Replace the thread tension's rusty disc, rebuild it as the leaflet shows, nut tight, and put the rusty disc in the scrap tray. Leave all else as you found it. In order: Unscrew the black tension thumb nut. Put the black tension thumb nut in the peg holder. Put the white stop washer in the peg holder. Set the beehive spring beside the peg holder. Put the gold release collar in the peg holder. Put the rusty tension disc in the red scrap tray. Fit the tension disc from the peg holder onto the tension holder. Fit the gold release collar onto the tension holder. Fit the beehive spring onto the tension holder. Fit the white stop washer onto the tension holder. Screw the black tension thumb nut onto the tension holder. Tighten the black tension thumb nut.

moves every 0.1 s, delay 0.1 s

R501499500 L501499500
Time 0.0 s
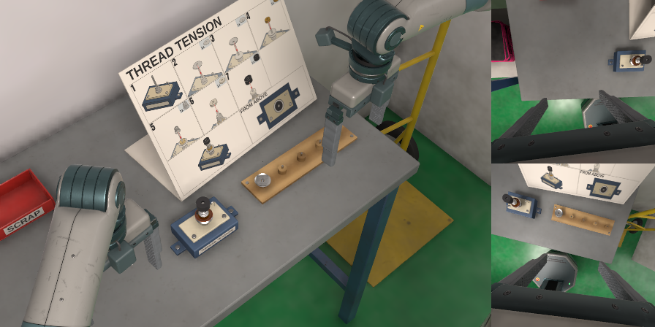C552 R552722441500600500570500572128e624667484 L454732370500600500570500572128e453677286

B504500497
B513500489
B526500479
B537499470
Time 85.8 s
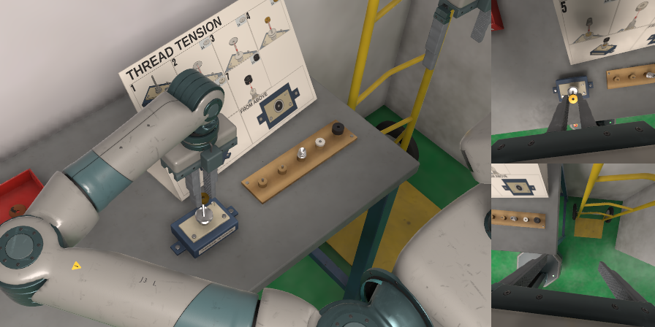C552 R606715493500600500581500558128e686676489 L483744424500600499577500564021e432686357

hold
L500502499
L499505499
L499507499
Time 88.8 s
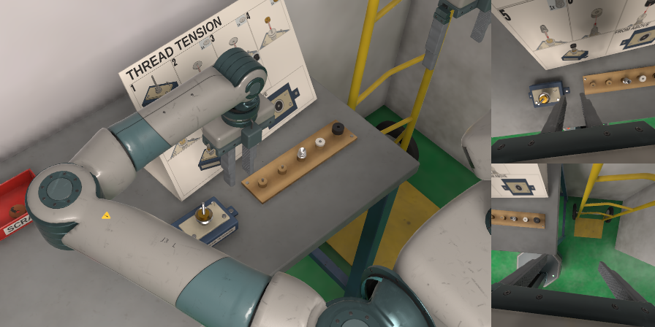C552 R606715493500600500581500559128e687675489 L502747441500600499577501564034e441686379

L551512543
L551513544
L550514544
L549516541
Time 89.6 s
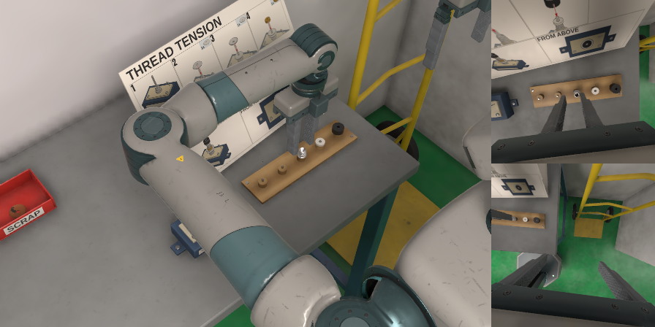C552 R607715493500600500581500558128e686675489 L533760468500600499577501564034e469694413

L501521501
L500515499
Le500502500
L500503499
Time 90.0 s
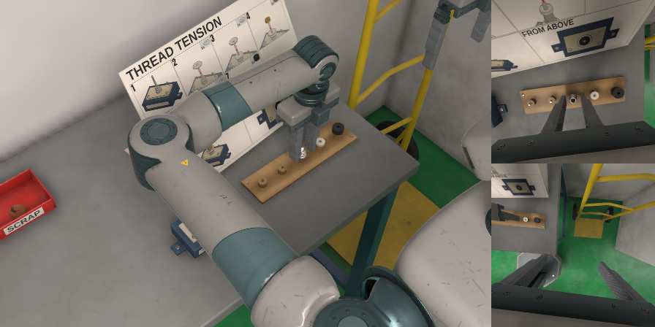C552 R606715493500600500581500559128e686675489 L534766469500600500577500564034e470697413

hold
hold
hold
L500499498500500500466
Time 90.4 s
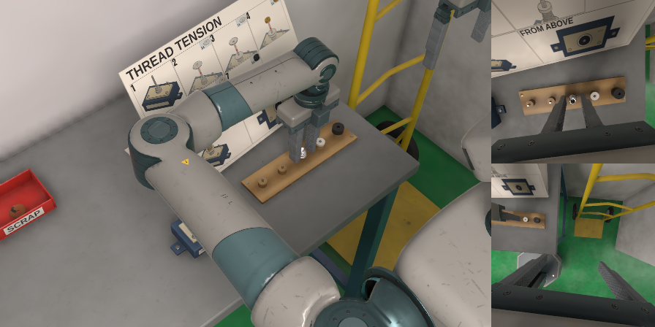C552 R606715493500600500581500559128e686675489 L534767469500600500577500564034e470697413

hold
hold
hold
L499495499
L499487499
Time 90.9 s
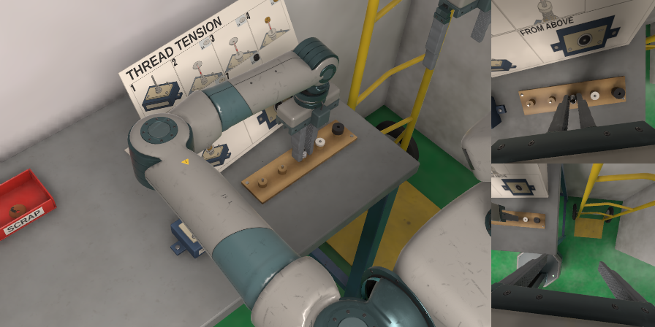C552 R606715493500600500581500559128e686675489 L534767469500600500577500564019e470697413

L497478497
L494473493
L484472484
L471473473
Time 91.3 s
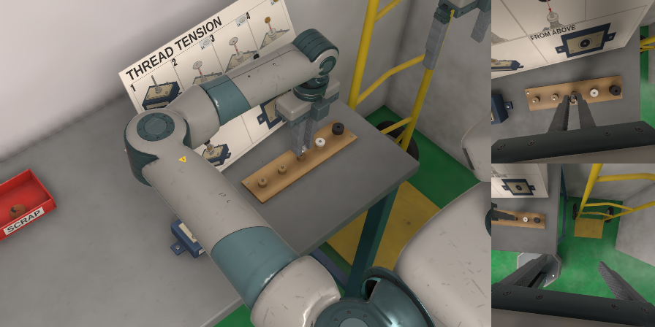C552 R607715493500600500581500559128e686675489 L533760468500600500577500564019e469694412

L459476463
L452478457
L449480454
L449481453e458489449
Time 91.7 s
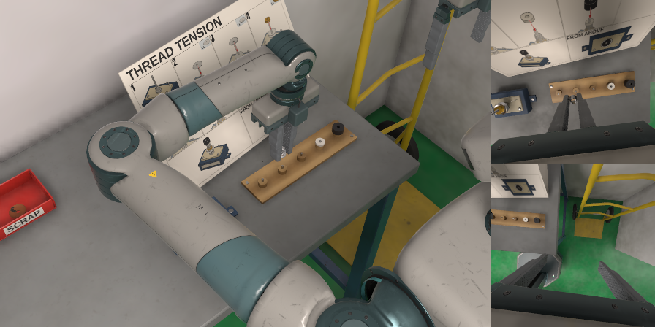C552 R606715493500600500581500559128e686675489 L517751454500600501577499564019e453689398

L448481453e460487445
L449480453e462488442
L448481453
L448481453
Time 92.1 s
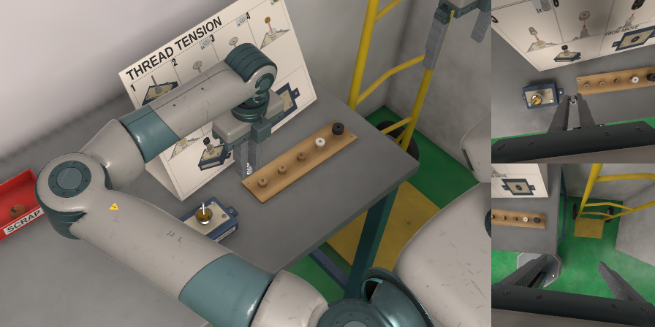C552 R607715493500600500581500558128e686676489 L502746441500600501577499564019e443686383

L452487456
L459494462
L470503472
L481510483
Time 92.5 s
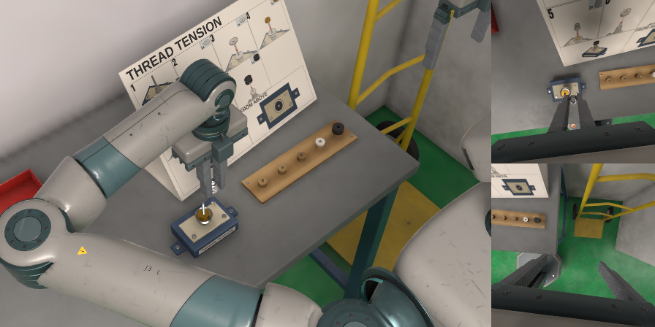C552 R606715493500600500581500559128e687675489 L485742426500600500577500564019e432685360

L491510491
L497507496
hold
hold
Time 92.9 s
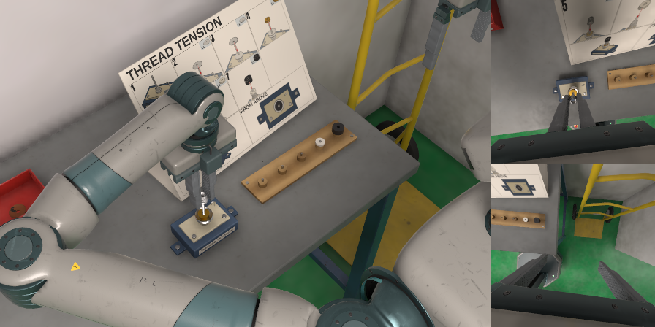C552 R606715493500600500581500558128e686675489 L483745424500600500577500564019e432686357

hold
L500502499
L500505499
L500507499
L500508499
